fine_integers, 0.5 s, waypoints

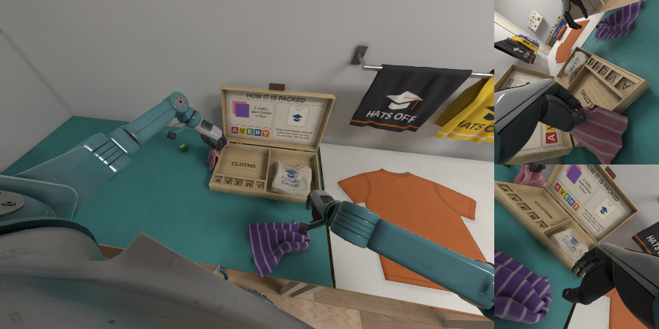R 419 -42 892, 0 0 -100, 94 34 0, 37, tips 15 21 125, 21 73 125, 4 73 125. L 538 375 897, 17 5 -98, -28 96 0, 0, tips 17 -43 122, 22 -57 125, 5 -57 124. Base. Head 25 51. Camera 114 33 1432, 57 27 -77, 43 -90 0
41901,-4179,89161,-18069,-25639,10,3679,1503,2092,12469,2099,7269,12501,412,7273,12501,53847,37496,89698,-4208,29313,426,0,1676,-4260,12243,2180,-5726,12463,466,-5694,12405,0,0,0,4442,8829

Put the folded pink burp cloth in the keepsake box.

41878,-4151,89137,-18066,-25638,7,3631,1524,2064,12422,2095,7276,12498,409,7265,12504,55672,31393,88758,-4211,29295,409,0,1728,-5389,11809,2027,-4798,12125,397,-5430,12325,-1,4,0,4436,8831
